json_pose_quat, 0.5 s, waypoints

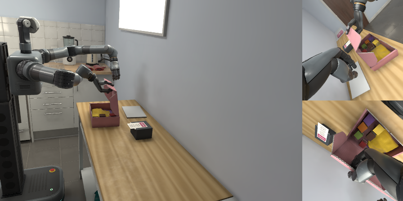R 578 -150 1062, 100 -6 -2, -2 -1 -100, 7, tips 17 36 122, 25 58 124, 6 60 124, -13 57 121. L 647 89 1066, 10 -1 -99, 5 100 0, 8, tips 17 -34 123, 25 -59 125, 6 -59 124, -14 -60 121. Base. Camera 254 -1597 1478, 38 87 -32, 92 -37 9
{"right": {"position": [0.578, -0.150, 1.062], "rotation": [0.479, -0.492, 0.516, -0.512], "gripper": 0.007, "thumb": [0.017, 0.036, 0.122], "index": [0.025, 0.058, 0.124], "middle": [0.006, 0.060, 0.124], "ring": [-0.013, 0.057, 0.121]}, "left": {"position": [0.647, 0.089, 1.066], "rotation": [0.052, 0.024, 0.998, -0.003], "gripper": 0.008, "thumb": [0.017, -0.034, 0.123], "index": [0.025, -0.059, 0.125], "middle": [0.006, -0.059, 0.124], "ring": [-0.014, -0.060, 0.121]}, "base": [0.000, 0.000, 0.000]}

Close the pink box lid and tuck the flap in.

{"right": {"position": [0.581, -0.151, 1.055], "rotation": [0.541, -0.422, 0.443, -0.577], "gripper": 0.005, "thumb": [0.018, 0.036, 0.121], "index": [0.025, 0.056, 0.123], "middle": [0.006, 0.060, 0.123], "ring": [-0.014, 0.056, 0.120]}, "left": {"position": [0.648, 0.090, 1.066]}}
